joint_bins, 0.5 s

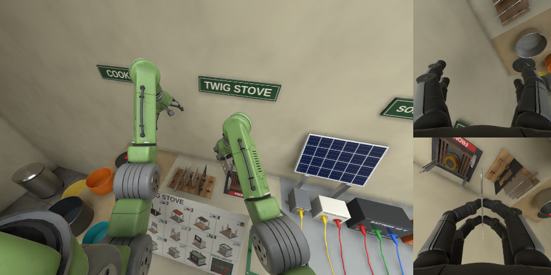R joints -24 -1 87 35 41 -123 -51, 579 21 291, 35 13 -93, -45 89 -4, 0, tips 18 -5 146, 18 6 146, -18 6 146, -18 -5 146. L joints 10 21 78 39 58 -145 9, 641 296 429, 45 7 -89, -71 64 -30, 126, tips 18 74 147, 18 -74 147, -18 -74 147, -18 74 147. Torso joints 819. Base. Camera 117 16 813, 73 13 -67, 18 -98 0

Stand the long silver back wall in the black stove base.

158 146 127 126 161 105 47 0 128 128 128 128 128 128 128 128 128 128 128 128 128 128 128 128 128 128 128 255 128 128 128 128 128 128 128 128 128 128 128 128 128 128 128 128
